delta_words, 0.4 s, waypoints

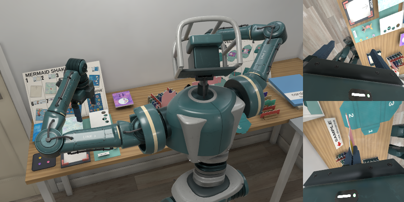R 273 770 1281, 0 100 0, 28 0 -96, 2. L -301 705 901, 0 100 1, 30 0 95, 110. Base. Camera 1005, -2 60 80, 100 4 0

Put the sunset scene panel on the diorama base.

R left 149 near 66 tipaway 0 close 2 L right 0 tipaway 0 B500500500
